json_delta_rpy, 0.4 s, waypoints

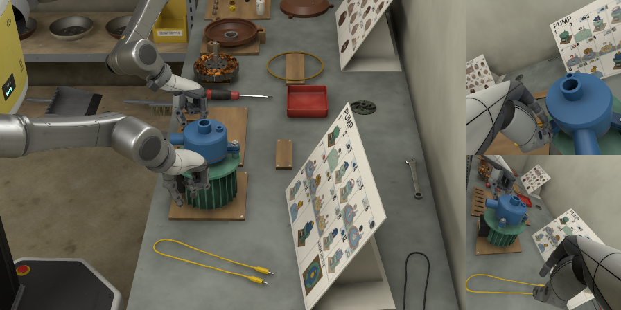R 582 -328 224, 0 0 -100, 71 70 0, 9, tips 16 32 134, 17 69 136, 7 47 81, -11 44 71. L 557 16 170, 5 -12 -99, -91 -42 1, 4, tips 16 -36 134, 17 -65 135, 7 -48 74, -11 -44 66. Base. Camera 798 -1569 1246, -7 80 -59, 100 6 -4

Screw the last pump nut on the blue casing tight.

{"right": {"position": {"x": 0.2, "y": 0.2, "z": 0.9}, "thumb": {"thumb_x": -0.1, "thumb_y": 0.2, "thumb_z": 0.0}, "index": {"index_x": -0.1, "index_y": -0.1, "index_z": 0.0}, "middle": {"middle_x": 0.0, "middle_y": 0.0, "middle_z": 0.1}, "ring": {"ring_x": 0.0, "ring_y": 0.1, "ring_z": -0.6}}, "left": {"position": {"x": -1.2, "y": -1.5, "z": 0.1}, "rotation": {"roll": 0.5, "pitch": -0.1, "yaw": 36.2}, "grip": 0.00, "thumb": {"thumb_x": 1.6, "thumb_y": -17.9, "thumb_z": -6.5}, "index": {"index_x": 2.5, "index_y": 17.2, "index_z": -7.4}, "middle": {"middle_x": -1.0, "middle_y": 0.5, "middle_z": 3.5}, "ring": {"ring_x": 0.0, "ring_y": 0.0, "ring_z": 3.0}}}
